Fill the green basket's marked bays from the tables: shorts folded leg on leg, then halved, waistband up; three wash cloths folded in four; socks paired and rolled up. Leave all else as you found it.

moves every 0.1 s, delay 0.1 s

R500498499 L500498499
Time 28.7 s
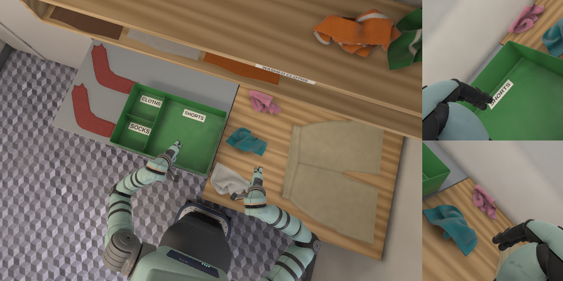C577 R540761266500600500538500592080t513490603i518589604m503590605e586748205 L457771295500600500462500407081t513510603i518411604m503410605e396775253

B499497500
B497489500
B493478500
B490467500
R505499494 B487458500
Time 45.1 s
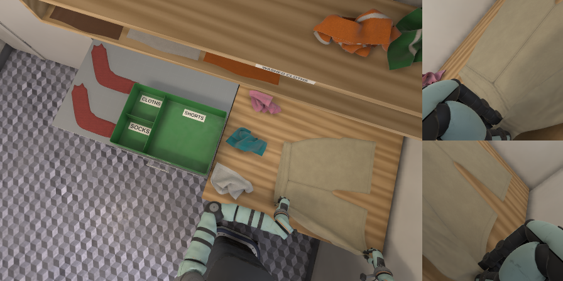C577 R674805182501600501540499592000t512528605i518539605m504542606e652718102 L580809238501600501462501408001t514470605i518456606m502457605e497776233

R479489477499502501500 L483494483e490501503
R479489477499503501500 L483494483500502500500
R479489477500503500500 L483493483
R480489478500502500500 L484493483500502500500
R482490479500502500500 L486494485
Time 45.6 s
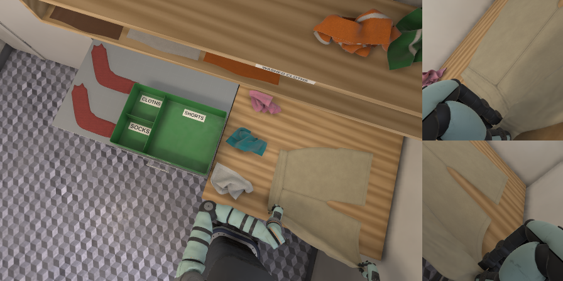C577 R663800170501600501545499589000t512528605i518539605m504542606e643706096 L571807229501600501458501409001t514470605i518456606m502457605e492778233

R484491481 L487495487500501501500
R490494489 L491497492500501501500
L496498497
R499499499
hold
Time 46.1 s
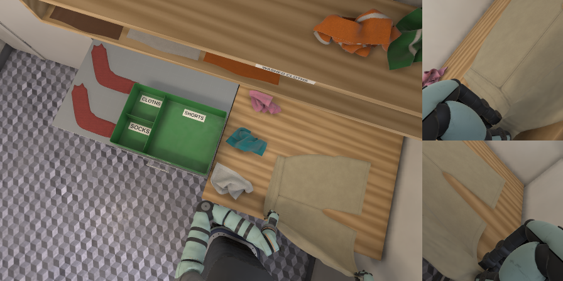C577 R657796163501600501547499588000t512528605i518539605m504542606e637701090 L566805224500600501455501410001t514470605i518456606m502457605e489778234

R499498499500501500500
hold
hold
hold
hold
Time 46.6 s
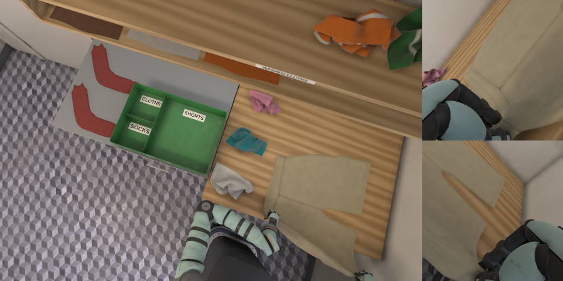C577 R657797163501600501547499588000t512528605i518539605m504542606e637701090 L566805224500600501455500410001t514470605i518456606m502457605e489778234

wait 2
R501488506500499500500 L499495501
R503478514500498500500 L500492503500499500500
R504475518500498500500 L499491505
R506474520500498500500e494481521 L500490506500499500500
R506475523500498500500e494482525 L500490506500498500500
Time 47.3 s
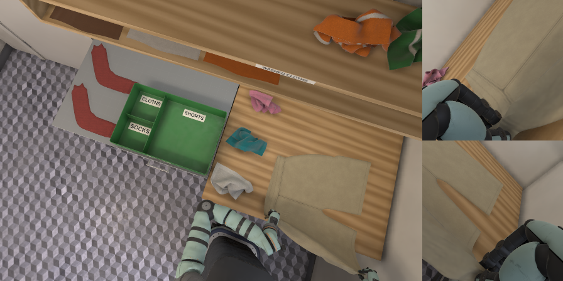C577 R658791167500600500546500589000t512528605i518539605m504542606e635695096 L566803225500600500456500410001t514470605i518456606m502457605e490777234

R506476525501498500500e496487524 L500491506
R507478527501498500500e506502511 L500492507500499500500
R507481528501498500500e516517500 L500492507500498499500
R507483528501497500500 L501493507500498499500
R508484529500497500500 L501493508500498500500
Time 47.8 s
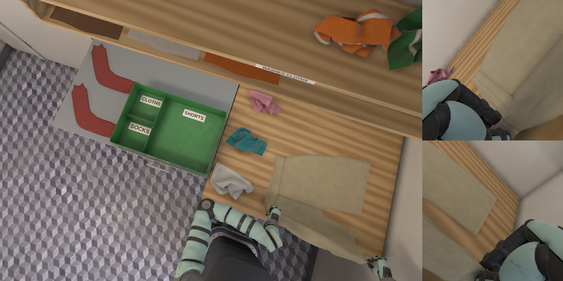C577 R663778183500600500542500591000t512528605i518539605m504542606e636692103 L567799229500600500459500409001t514470605i518456606m502457605e490774236

R508486530500497500500 L500494509500498500500
R507489530501497499500e525533510 L499495508500498500500
R508490527501498499500e516521517 L500495507500498500500
R508492523501499500500 L500496507501498500500
R503496514501499500500 L499497504
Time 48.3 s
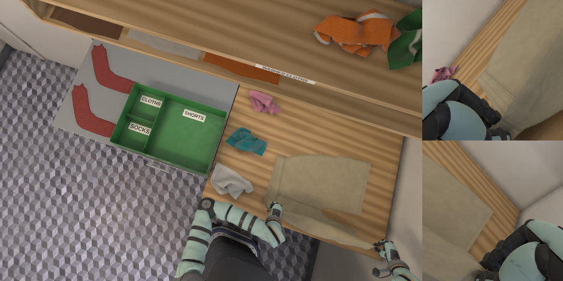C577 R668772198500600500537500593000t512528605i518539605m504542606e647706108 L568797234500600500462500407001t514470605i518456606m502457605e491772237

R498497505 L498497501500500500500
hold
hold
hold
hold
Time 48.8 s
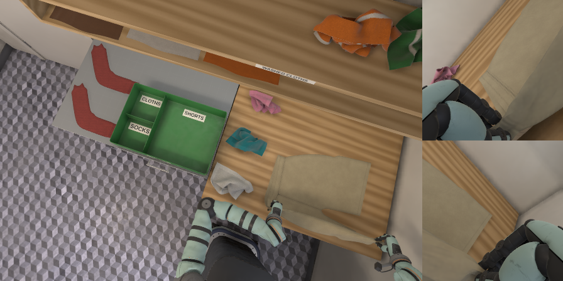C577 R669771204500600500536500593000t512528605i518539605m504542606e647705112 L568796235500600500463500407001t514470605i518456606m502457605e491772237

R498498498
hold
hold
hold
B502500500
B510500500
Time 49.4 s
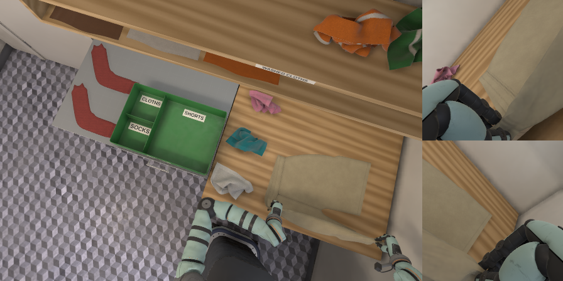C577 R669771204500600501536499593000t512528605i518539605m504542606e647705112 L568796235500600500463500407001t514470605i518456606m502457605e491772237

L499499500 B523500500
B536500501
R501501505 B545500501
B551500501
B552500501
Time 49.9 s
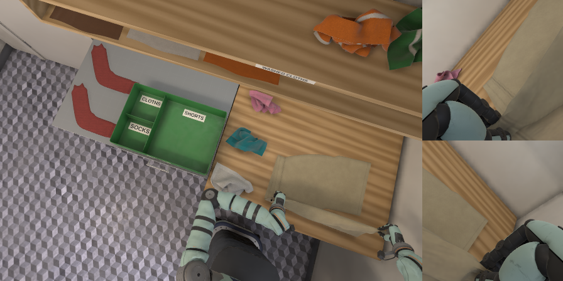C577 R675771217500600501536499593000t512528605i518539605m504542606e653705127 L574796249500600500464500407001t514470605i518456606m502457604e496772250

B549500501
B541500501
B530500500
B516500500
hold
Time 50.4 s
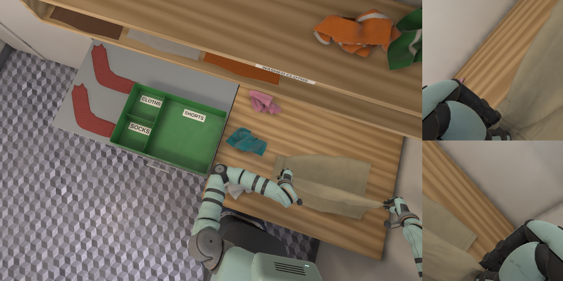C577 R684772242500600500536500593000t512528605i518539605m504542606e662706148 L583797272500600500464499407001t514470605i518456606m502457604e505772273

hold
hold
hold
hold
hold
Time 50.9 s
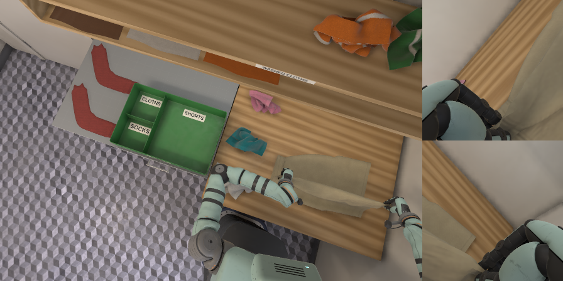C577 R684771241500600501536499593000t512528605i518539605m504542606e663705150 L583796272500600500464500407001t514470605i518456606m502457604e506772274

hold
hold
hold
hold
hold
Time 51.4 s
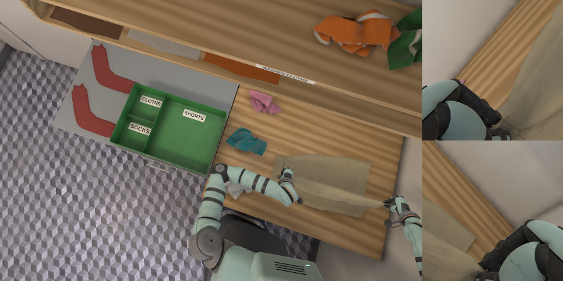C577 R684771241500600501536499593000t512528605i518539605m504542606e663705150 L583796273500600500464500407001t514470605i518456606m502457604e506772274

hold
hold
hold
hold
hold
Re504508499
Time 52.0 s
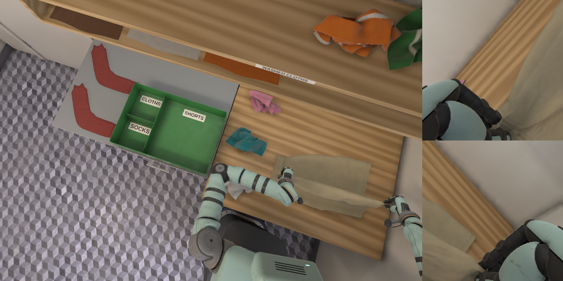C577 R684771242500600501536499593000t512528605i518539605m504542606e663705150 L583796273500600500464500407001t514470605i518456606m502457604e506772274

Re508516496
Re507516496
Re505512498
Re504509500
hold
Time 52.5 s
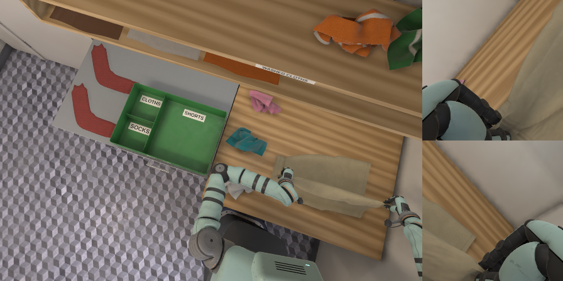C577 R684771241500600500536500593000t512528605i518539605m504542606e666713147 L583797273500600500464500407001t514470605i518456606m502457604e506772274

Re503505501
hold
R499498499
Re502503502
hold
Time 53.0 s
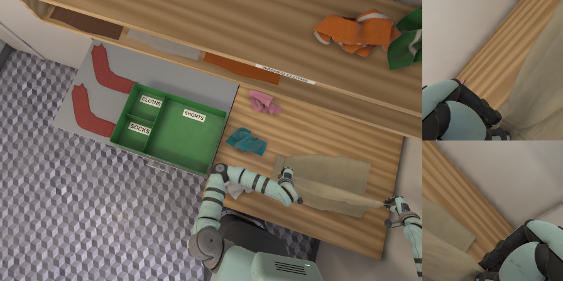C577 R684771241500600501536499593000t512528605i518539605m504542606e666715147 L583796273500600500464500407001t514470605i518456606m502457604e506772274

hold
hold
hold
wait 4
R498497499504500498500
R498498498508500497500
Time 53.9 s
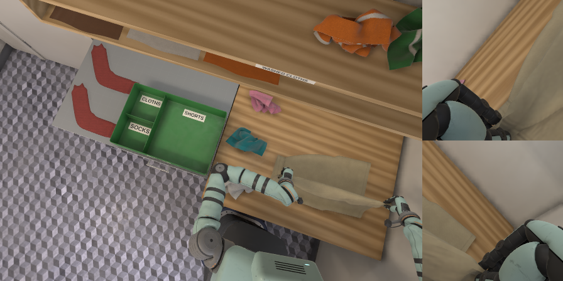C577 R684771242501600501536498593000t512528605i518539605m504542606e667716146 L583796273500600500464500407001t514470605i518456606m502457604e506772274

R498498497510500496500
R498498497511500496500
R498498498512500496500
R498499498512500496500t505533484
R498499498511500496500e500509489
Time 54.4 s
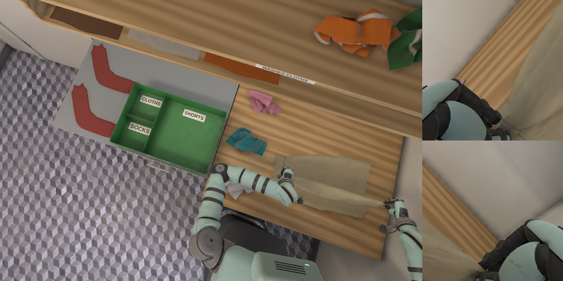C577 R684771241508598519535479591000t512528605i518539605m504542606e666719139 L583796273500600500464500407001t514470605i518456606m502457604e506772274

R498499498509500496500
R498498499505500498500
hold
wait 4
R499497499
hold
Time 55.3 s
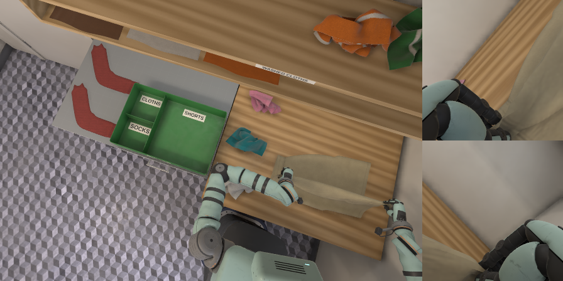C577 R684771241512594532534466588000t512528605i518539605m504542606e666723134 L583796273500600500464500407001t514470605i518456606m502457604e506772274

hold
hold
R499498499e501502500
Re503509501
Re503512498
Re504517499
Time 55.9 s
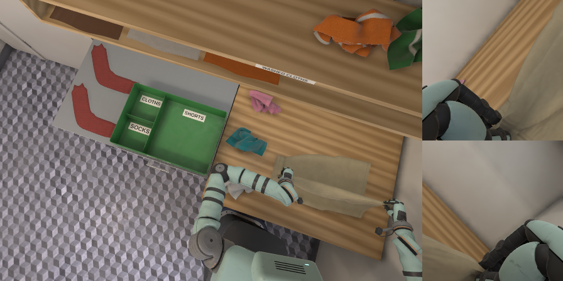C577 R684771241512594532534466588000t512528605i518539605m504542606e667725134 L583796273500600500464500407001t514470605i518456606m502457604e506772274

R499498499e504522498
Re504526500
Re504535500
Re502543502
Re501549507
